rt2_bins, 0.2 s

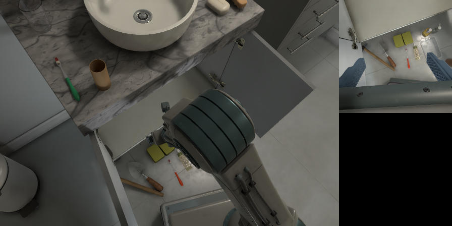R 447 163 627, 38 7 -92, 17 -99 0, 110. Camera 128 266 1496, 41 -15 -90, -24 -97 5

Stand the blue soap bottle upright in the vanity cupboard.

0 139 104 100 130 119 130 0
